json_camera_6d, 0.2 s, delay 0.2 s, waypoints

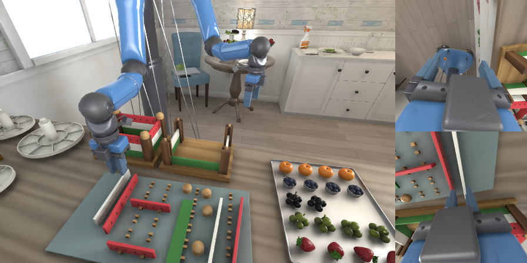R -253 121 607, 1 82 57, -98 -10 16, 24. L 243 -144 861, 1 82 57, -55 48 -68, 94. Base. Camera 539, -1 -82 -57
{"right": {"position": [-0.253, 0.121, 0.607], "rotation": [-0.192, 0.564, -0.803, -0.981, -0.101, 0.163], "gripper": 0.024}, "left": {"position": [0.243, -0.144, 0.861], "rotation": [0.834, 0.310, -0.457, -0.552, 0.480, -0.682], "gripper": 0.094}, "base": [0.000, 0.000, 0.000]}

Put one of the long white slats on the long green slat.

{"right": {"position": [-0.260, 0.134, 0.612], "rotation": [-0.194, 0.560, -0.806, -0.981, -0.105, 0.163], "gripper": 0.024}, "left": {"position": [0.243, -0.144, 0.861], "rotation": [0.834, 0.310, -0.457, -0.552, 0.480, -0.682], "gripper": 0.094}, "base": [0.000, 0.000, 0.000]}
